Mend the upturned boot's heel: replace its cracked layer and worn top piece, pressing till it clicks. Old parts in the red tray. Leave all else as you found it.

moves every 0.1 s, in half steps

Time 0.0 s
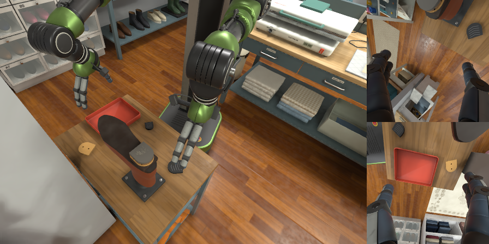C551 R431624382500600500460500409126t500425646i512574647m488574647e451538443 L512612320481588456535548580126t500575645i512426647m488426647e551549410

R502496504t500501500i500499500m500499500 L502498504
R492492486491490504500t500509500i500491500m500491500
R481486458478472509500t500512500i500488500m500488500
R469474435469446515500t500511500i500489500m500489500
R463456425466422518500t500510499i500490499m500490499
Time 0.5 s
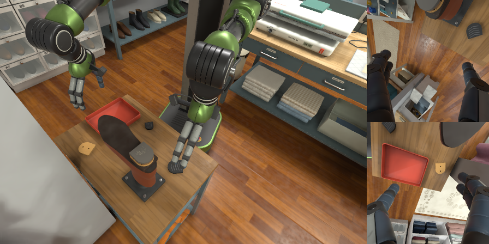C551 R427622374497599489477488404107t500437646i512561647m488561647e452538443 L512612320481588456535548580126t500575645i512426647m488426647e551549410

R463438435478404520500t500511500i500489500m500489500 L501498502
R470422458491392521500t500511500i500489500m500489500
R475412482506388519500t500512500i500488500m500488500
R479406502516388519500t500501500i500500499m500500499
R483398518523388514500t500510500i500493500m500493500
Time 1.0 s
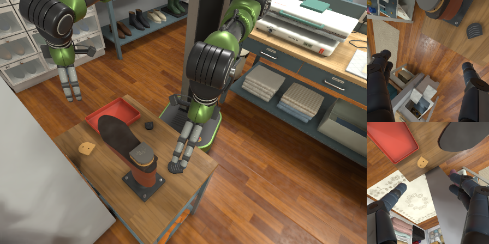C551 R421606367497598483550487414081t500450646i512549647m488549647e456542445 L512612320481588456535548580126t500575645i512426647m488426647e551549410

R489394532529388512500t500503500i500496500m500496500
R491392536529388508500t500504500
R491394532528388504500t500507499i500494500m500494500
R485396517520386501500t500520497i500485499m500485499
R479400502513384501500t500506500i500495500m500495500
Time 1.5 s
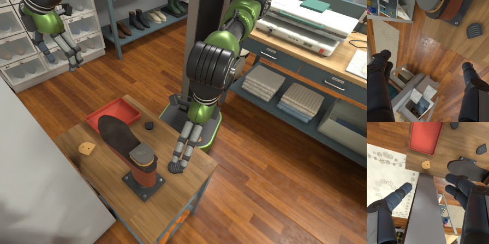C551 R419585372501600498596499473054t500466645i512537646m488537646e459547450 L512612320481588456535548580126t500575645i512426647m488426647e551549410

R475406493507384501500t500494500i500503500m500503500
R473410487503386501500
R474416485499396503500
R477426486498410501500
R484446492498434501500
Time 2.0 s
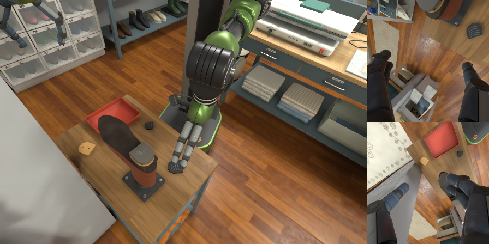C551 R414569369501600501590499544069t500456645i512542647m488542647e456548451 L511612320481588456535548580126t500575645i512426647m488426647e551549410

R490468497498462501500
hold
hold
R501498502500498500500
hold
hold
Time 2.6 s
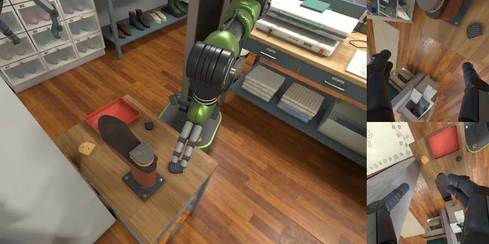C551 R413566368500600500584500554070t500456645i512542647m488542647e454548451 L512612320481588456535548580126t500575645i512426647m488426647e551549410

hold
hold
R502498504
R502498506
hold
R502498506
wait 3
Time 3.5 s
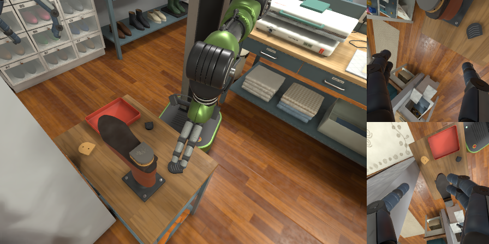C551 R413566368500600500584500554070t500456645i512542647m488542647e454548452 L512612320481588456535548580126t500575645i512426647m488426647e551549410

B501504505
B505513519
B509526537
B513536552
B515543560
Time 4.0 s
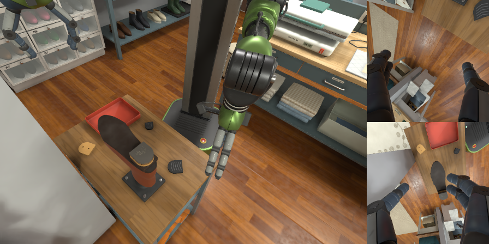C551 R434566351501600500578499562070t500456645i512542647m488542647e468548437 L536611312486588454528548583126t500575645i512426647m488426647e569549404

B515544563
B513541558
B511533546
B507521530
hold
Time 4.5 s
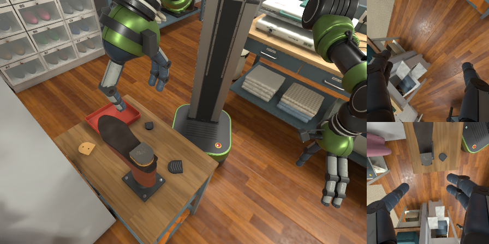C551 R485566321499600501565500576070t500456645i512542647m488542647e498548413 L592612302493588453511548587126t500575645i512426647m488426647e603550400

hold
hold
hold
hold
hold
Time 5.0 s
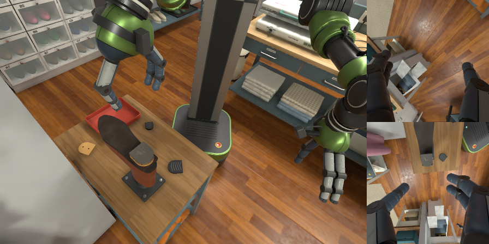C551 R481566322501600500565499576070t500456645i512542647m488542647e498548413 L589611303494588453511548587126t500575645i512426647m488426647e603549400

hold
hold
hold
hold
hold
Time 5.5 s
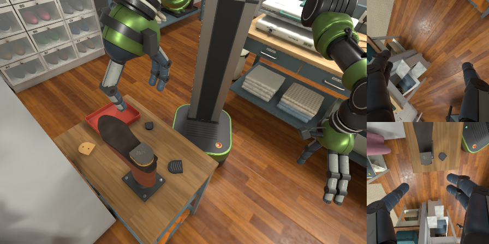C551 R483566321500600500565500576070t500456645i512542647m488542647e498548413 L591612303494588453511548587126t500575645i512426647m488426647e603549400

hold
hold
hold
R502502504 L502502504
R500510504e498508496 L500510504e500506494
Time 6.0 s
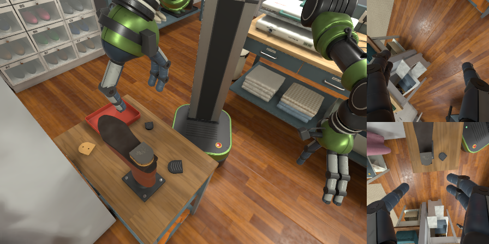C551 R483566321500600500565500576070t500456645i512542647m488542647e498548413 L591612302494588453511548587126t500575645i512426647m488426647e603549400

R500524504e498522496 L500522504e500520494
R499540503e500538496 L499538503e500536494
R499552503e498548496 L499552503e500546494
R501564502e500556500 L501566502e499548492
R501564502e500556500 L501564502e500550494
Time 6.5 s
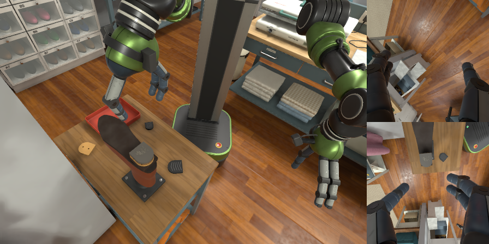C551 R483574321500600500565500576070t500456645i512542647m488542647e498556413 L591620303494588453511548587126t500575645i512426647m488426647e603556400

R501560502e499554498 L502558504e500550494
R499554503e498552496 L500554504e500550494
R499554503e498552496 L500554504e500550494
R499552503e500552496 L499552503e500550494
R501552502e500552496 L501552502e500550494
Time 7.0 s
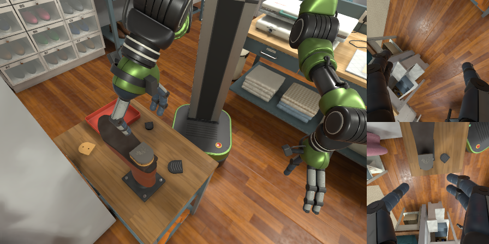C551 R483586321500600500565500576070t500456645i512542647m488542647e498567413 L591632303494588453511548587126t500575645i512426647m488426647e603568400

R501552502e500552496 L501552502e500550494
R501554502e500552496 L501554502e500550494
R502554504e498552496 L501554502e500550494
R500554504e499554498 L499554503e500550494
R500554504e498552496 L499552503e500550494
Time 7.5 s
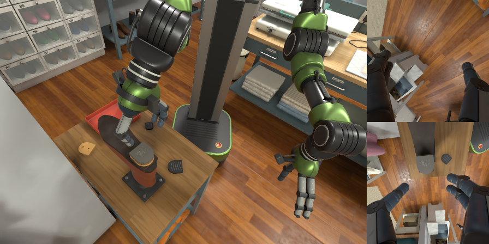C551 R483597321500600500565500576070t500456645i512542647m488542647e498578413 L591643303494588453511548587126t500575645i512426647m488426647e603579400

R499554503e498552496 L499552503e500550494
R501554502e500552496 L502552504e500550494
R501548502e500550494 L502550504e500550496
R501540502e499548492 L502540504e500550496
R501524502e499534492 L501526502e500536496
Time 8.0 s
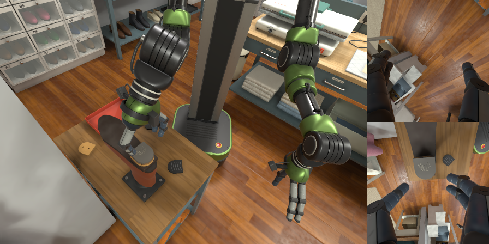C551 R483608321500600500565500576070t500456645i512542647m488542647e498589413 L591654303494588453511548587126t500575645i512426647m488426647e603590400

hold
hold
R500502504
hold
hold
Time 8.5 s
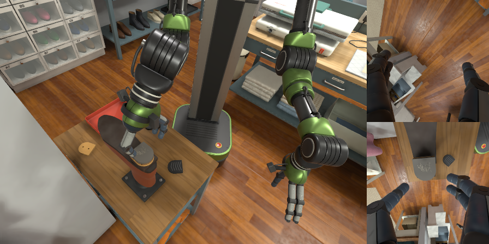C551 R483609321500600500565500576070t500456645i512542647m488542647e498592412 L591655303494588453511548587126t500575645i512426647m488426647e603593400

hold
R488520507t500502500i500499500m500499500
R475540512t500501500
R471560514
R475566512
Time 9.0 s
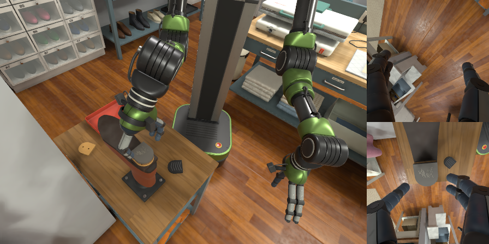C551 R480615322500600500565500576068t500457645i512542647m488542647e497594415 L591655303494588453511548587126t500575645i512426647m488426647e603593400

R487564510
R493552505
R497536503
R499518503
hold
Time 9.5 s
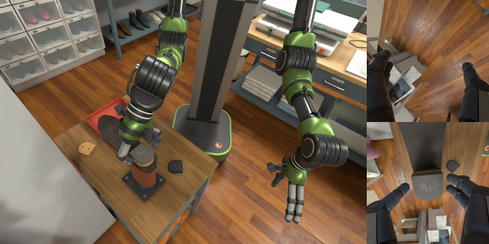C551 R478624323500600500565500576068t500457645i512542647m488542647e497597418 L591656303494588453511548587126t500575645i512426647m488426647e603593400

hold
hold
R499498503498498501500t500504500i500496500m500496500
Rt500512500i500488500m500488500
Rt500512500i500488500m500488500
R502498504t500512500i500488500m500488500
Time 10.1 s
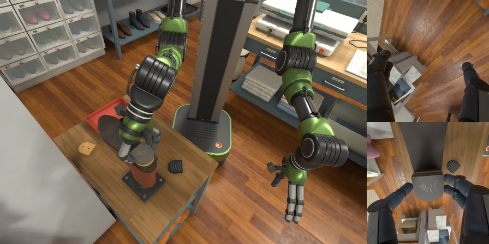C551 R478625323500600500564500577052t500465645i512534647m488535647e497597419 L591655303494588453511548587126t500575645i512426647m488426647e603593400

Rt500504499i500497499m500496499
R501498502t500517496i500487497m500487497 L499498503
Rt500530489i500478493m500477493
R501496502t500533488i500475493m500475493
R501488502t500534487i500472492m500472492
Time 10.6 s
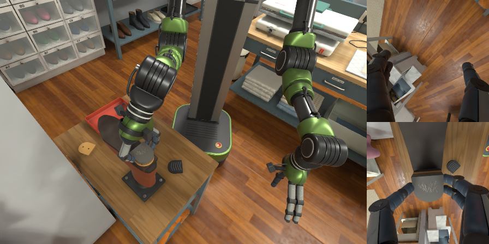C551 R478625323500600500564500577049t500467645i512533646m488533646e497597419 L591655303494588453511548587126t500575645i512426647m488426647e603593400

R501476502
R502460504
R499446509
R486448534500506500500 L502498504
R466452566500514500500
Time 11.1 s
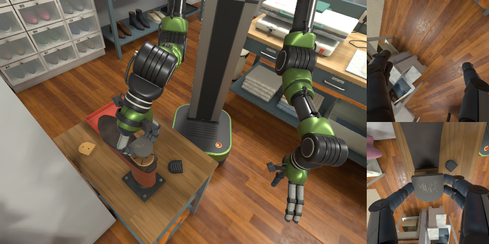C551 R477617326500600499565501576049t500467644i512533646m488533646e496596418 L591655303494588453511548587126t500575645i512426647m488426647e603593400

R447460602500524500500
R434466629502530499500
R423474646502534499500
R419484652502538499500
R414504650502540499500
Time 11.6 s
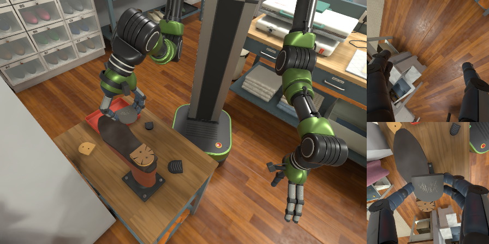C551 R463611351500600499580501560049t500467644i512533646m488533646e492604430 L591655303494588453511548587126t500575645i512426647m488426647e603593400

R411526642502542499500
R408556630502542499500
R407580616503540501500
R409602600503540501500
R412618586501538502500
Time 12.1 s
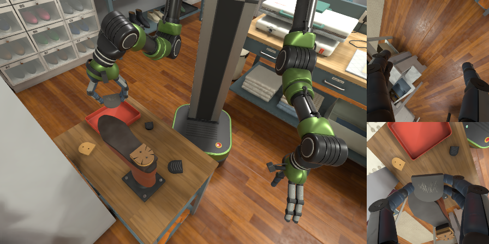C551 R444625374500600500594500535049t500467644i512533646m488533646e490612448 L591655303494588453511548587126t500575645i512426647m488426647e603593400

R415628578501536502500
R417632573501536502500
R417634571501536502500
R418634570501536502500
R425632565500534500500
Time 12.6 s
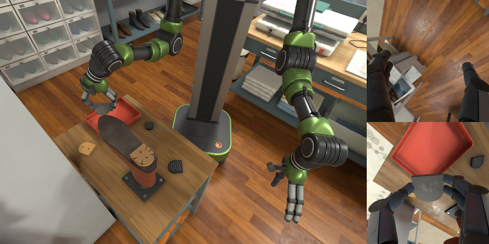C551 R427651388500600500599500511049t500467644i512533646m488533646e491615460 L591655303494588453511548587126t500575645i512426647m488426647e603593400

R435628557501530502500
R454610540499520503500
R473588524
R489556511
R498528505
